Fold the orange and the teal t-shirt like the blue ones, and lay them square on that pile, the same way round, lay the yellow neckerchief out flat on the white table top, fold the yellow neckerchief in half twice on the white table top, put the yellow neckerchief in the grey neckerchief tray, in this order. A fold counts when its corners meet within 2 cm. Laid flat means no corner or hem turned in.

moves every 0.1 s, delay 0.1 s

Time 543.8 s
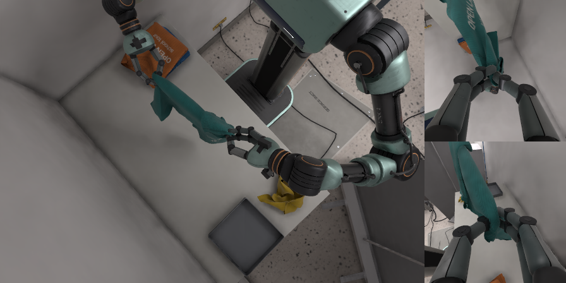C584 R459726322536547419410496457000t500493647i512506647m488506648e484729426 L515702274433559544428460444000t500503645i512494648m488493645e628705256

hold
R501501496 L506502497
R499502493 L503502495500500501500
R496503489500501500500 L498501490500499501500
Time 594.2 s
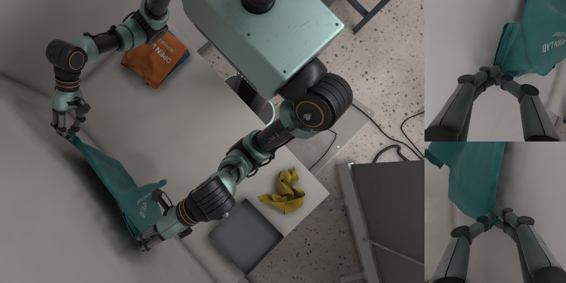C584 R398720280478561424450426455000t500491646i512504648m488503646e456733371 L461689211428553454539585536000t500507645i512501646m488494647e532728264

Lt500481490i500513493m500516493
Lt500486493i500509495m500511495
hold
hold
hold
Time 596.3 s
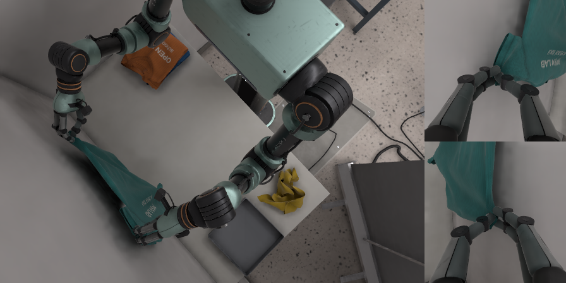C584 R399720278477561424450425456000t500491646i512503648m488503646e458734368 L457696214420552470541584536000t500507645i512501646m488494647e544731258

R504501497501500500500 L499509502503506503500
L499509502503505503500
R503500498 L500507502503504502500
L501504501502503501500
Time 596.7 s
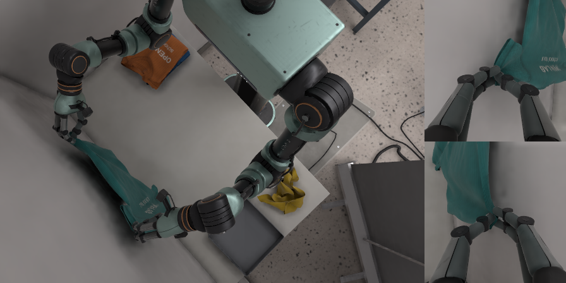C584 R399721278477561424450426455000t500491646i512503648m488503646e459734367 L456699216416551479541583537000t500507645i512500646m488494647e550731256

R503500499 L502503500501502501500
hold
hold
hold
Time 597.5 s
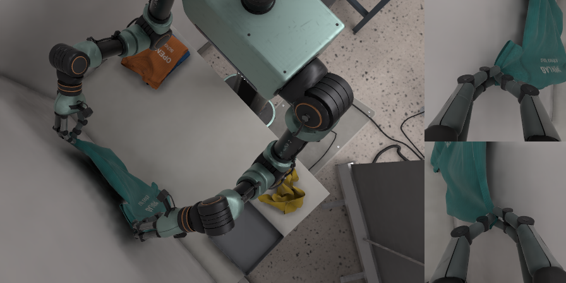C584 R399721278477561424450426455000t500491646i512503648m488503646e459734366 L455700216415550482541583537000t500507645i512500646m488494647e551731255

R504500499
hold
hold
L504500499
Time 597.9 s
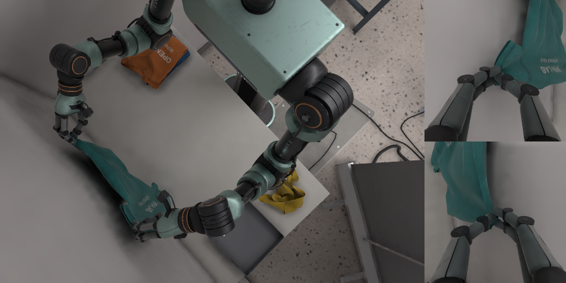C584 R399721277477561424450426455000t500491646i512503648m488503646e459734366 L455700216415550482541583537000t500507645i512500646m488494647e552731255

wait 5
R505501501 L506502500501500500500
R507503504501500499500 L508504502501501499500
R511507508502500498500 L513507506503501498500
R515510511503500497500 L517510509504500497500
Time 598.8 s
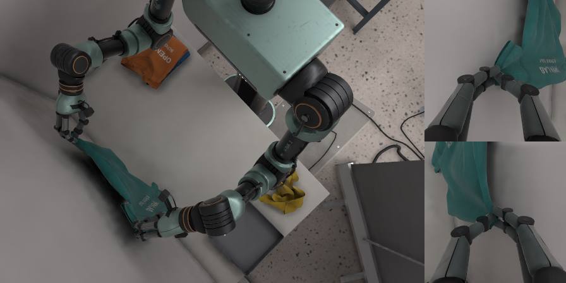C584 R400722278477562425450426455000t500491646i512503648m488503646e460735367 L456701217416551483542582538000t500507645i512500646m488494647e553731254

R519513513504500496500 L520513512505500496500
R521514515504500496500 L522514513505501495500
R522516516505500495500 L523516514506501494500
R522516516505500495500 L523516514506501494500
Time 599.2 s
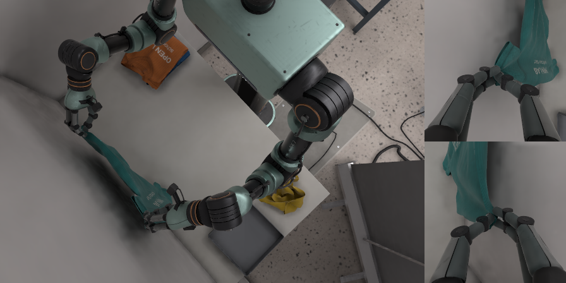C584 R406727284480566428446431452000t500491646i512503648m488503646e463736372 L462706222419557487547577542000t500507645i512500646m488494647e560732255

R521516515505499495500 L523516513506500495500
R521517515505499495500 L523517513506500495500
R520517515505500495500 L523518513506500494500
R520518515505500494500 L522518513505500494500
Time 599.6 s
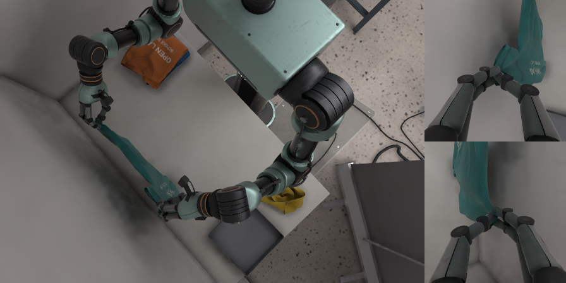C584 R414733291486572432441439447000t500491646i512503648m488503646e468738378 L470713229423564493553569549000t500507645i512500646m488494647e569733256

R519518514505500495500 L521518512505500494500
R520520514506500495500 L521519512505500494500
R520520513506500495500 L521520511505499494500
R520520513506500495500 L522521511504499494500
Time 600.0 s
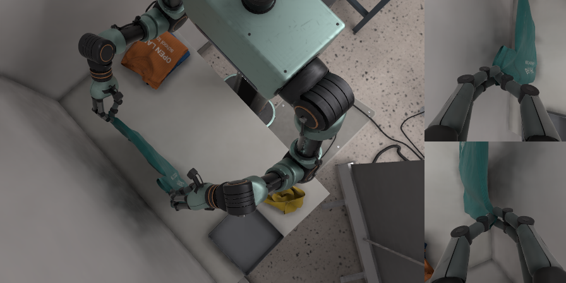C584 R421741298491578438437447443000t500491646i512503648m488503646e473738384 L477720236429571498559560553000t500507645i512500646m488494647e576733258

R519520513505500495500 L522521512504500494500
R518520513505500495500 L521520512505500494500
R518521514505500496500 L520521511505499494500
R518522513506500496500 L520521511504499494500
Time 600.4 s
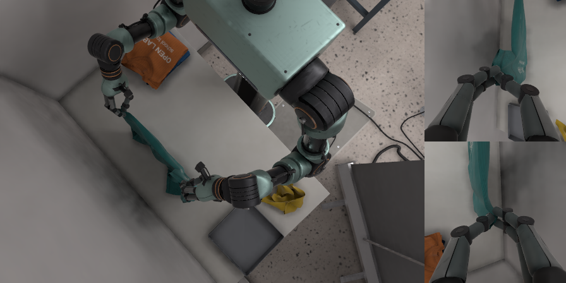C584 R428749303497583444433457440000t500491646i512503648m488503646e479739388 L485729242436577503564551557000t500507645i512500646m488494647e583734263

R519522513506500495500 L520522511504500494500
R519521513505500495500 L521521511505500494500
R519521513505500495500 L521521511505499493500
R518520513505500496500 L520521511504499494500
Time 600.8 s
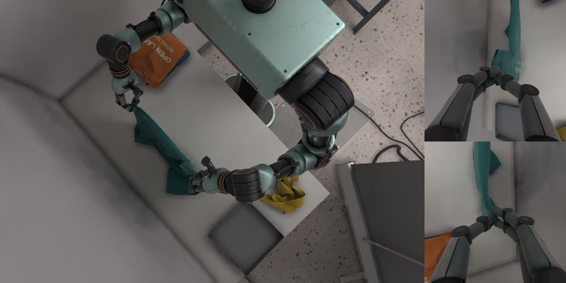C584 R435758310502587451430466437000t500491646i512503648m488503646e486738392 L491738248443582508568542561000t500507645i512500646m488494647e588734269

R518520513505501496500 L520521512504500494500
R519521513505500496500 L520521511505500493500
R519521513505500495500 L520520511505500493500
R519521513505500495500 L520521511505500493500
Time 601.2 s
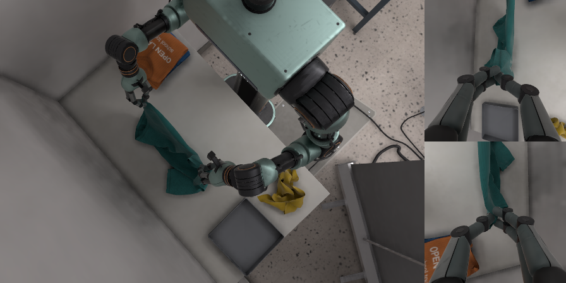C584 R441767316507590457428475435000t500491646i512503648m488503646e493737396 L498746254451586513571531563000t500507645i512500646m488494647e592735277

R518521513506500496500 L520521512505499494500
R519520513505500496500 L520521512505499494500
R519520513505500496500 L520521512505500493500
R519521514505500496500 L520521512505500493500
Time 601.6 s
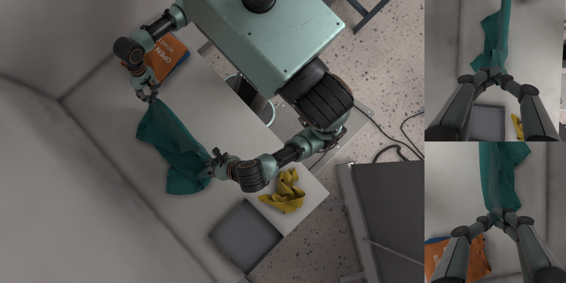C584 R448775322513592464427485434000t500491646i512503648m488503646e499736398 L504755260459589519573519566000t500507645i512500646m488494647e595734284

R518521514505500496500 L519521512505500493500
R518520513505500496500 L519520512504500494500
R517519512505500496500 L517519511504500494500
R515516510504500497500 L516516509504500495500
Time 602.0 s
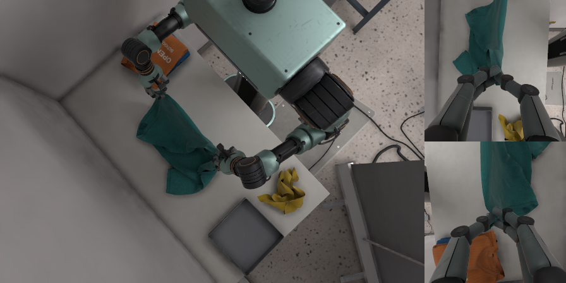C584 R455784328519594470426494433000t500491646i512503648m488503646e504734400 L511763266467591526574507567000t500507645i512500646m488494647e597734292

R512512507503500497500 L512512506503500496500
R508507504 L509508503
R504503501
hold
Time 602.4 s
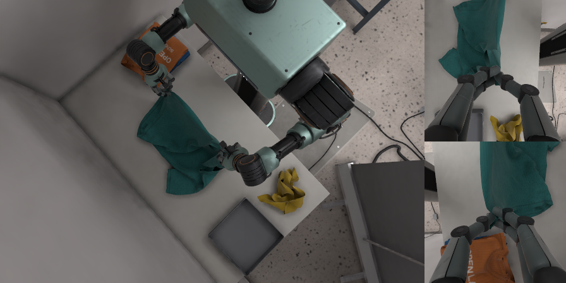C584 R459789331523594474426500433000t500491646i512503648m488503646e506734401 L515768270473591530575501567000t500507645i512500646m488494647e598733296

hold
hold
L504501498
hold
hold
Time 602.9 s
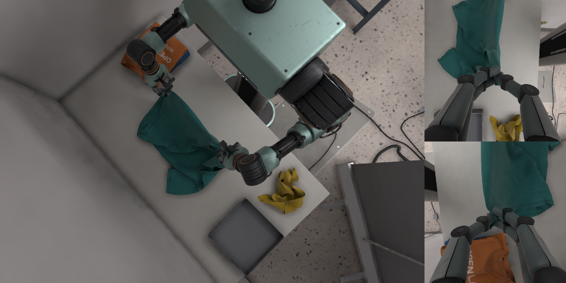C584 R459789331523594474426500433000t500491646i512503648m488503646e506733401 L515768270473591530575501567000t500507645i512500646m488494647e598733296

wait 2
L503501498
R501501499 L502501497 B499500500
R500501498 L501501496 B498500500
R499500496 L500500496 B496500500
R498500495 L499500495 B494500500
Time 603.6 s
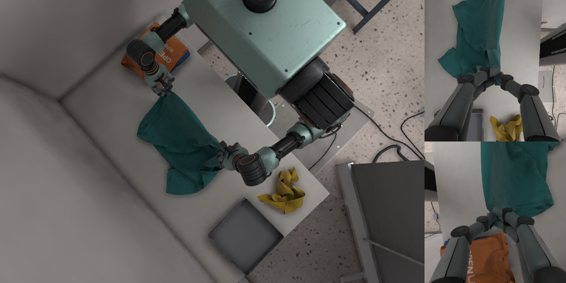C584 R459789331523594474426500433000t500491646i512503648m488503646e506734401 L515768270473591530575501567000t500507645i512500646m488494647e598733296

R497500494 L498501493 B492500500
R496500494 L497501492 B490500500
R495500493 L495501492 B489500500
R493500491 L493500490 B487500500
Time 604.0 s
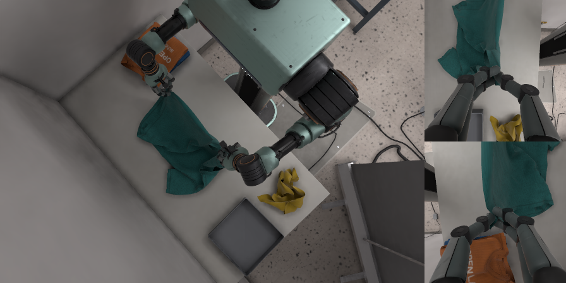C584 R459789331523594474426500433000t500491646i512503648m488503646e506735401 L515768270473591530575501567000t500507645i512500646m488494647e597734297

R492501491 L492500490 B487500500
R490500489 L492501488 B485500500
R491500490 L492501489 B485500500
R490500489 L491501488 B484500500
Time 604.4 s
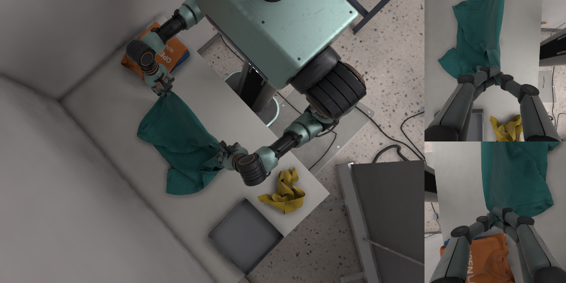C584 R459789331523594474426500433000t500491646i512503648m488503646e506737401 L515768270473592530575501567000t500507645i512500646m488494647e595737298

R490500488 L490500487 B483500500
R489500488 L490500487 B482500500
R490500489 L490500488 B482500500
R489500488 L489501487 B482500500
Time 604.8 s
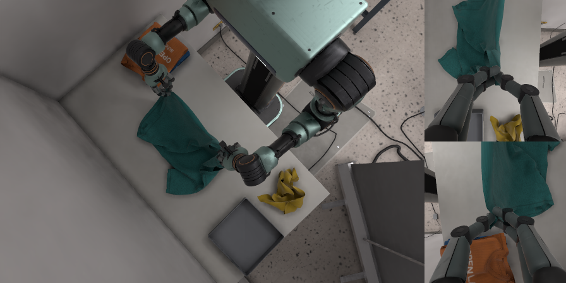C584 R459789331523594474426500433000t500491646i512503648m488503646e507738400 L515768270473591530575501567000t500507645i512500646m488494647e594738298

R490500489 L490501488500500500500 B484500500
R489500488 L489501487 B484500500
R490501489 L490501488 B484500500
R490500490 L491500489 B485500500
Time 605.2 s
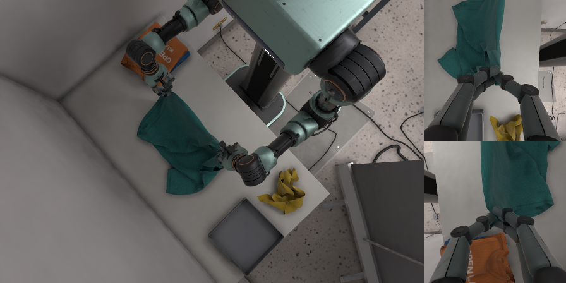C584 R459789331523594474426500433000t500491646i512503648m488503646e507739400 L514768270473591530575500566000t500507645i512500646m488494647e592739299

R492500491 L492500490 B486499500
R493500492 L494500491 B487499500
R493500492 L493501492 B488500500
R494500493 L494501493 B489501500
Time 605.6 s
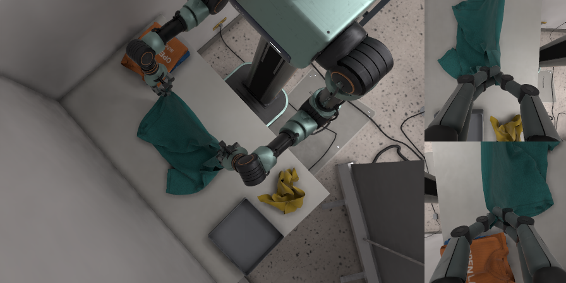C584 R459789332523594474426500433000t500491646i512503648m488503646e507740400 L514768270473592530575500566000t500507645i512500646m488494647e592739300

R496500493 L496501492 B491500501
R497501493 L498502491 B491499501
R498501493 L499502493 B493500501
L500502495 B495500501
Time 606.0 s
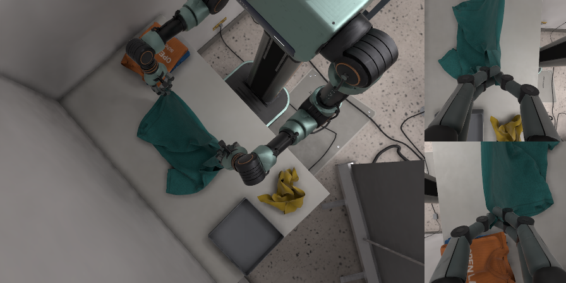C584 R459789332523594474426500433000t500491646i512503648m488503646e507740399 L514768270473592530575500566000t500507645i512500646m488494647e591739299

hold
R501501497
hold
R501501498
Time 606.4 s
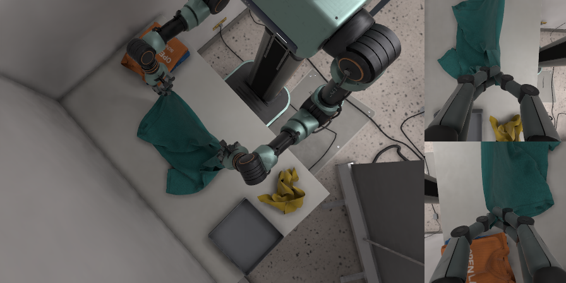C584 R459789332523594474426500433000t500491646i512503648m488503646e507740398 L515768270473592530575500567000t500507645i512500646m488494647e592739299

hold
hold
hold
R502500500 L503500499
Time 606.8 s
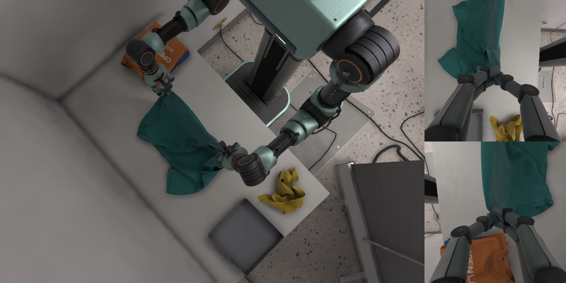C584 R459789332523594474426500433000t500491646i512503648m488503646e507740398 L514768270473592530575500567000t500507645i512500646m488494647e592739298

hold
hold
hold
hold
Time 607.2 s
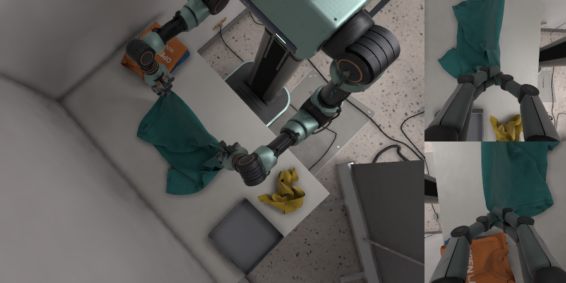C584 R459789332523594474426500433000t500491646i512503648m488503646e507740398 L515768270473592530575500567000t500507645i512500646m488494647e592739298

hold
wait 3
R504503501 L504503501
R506505503500500501500 L506506503
R510510506499500502500 L510511506498500501500
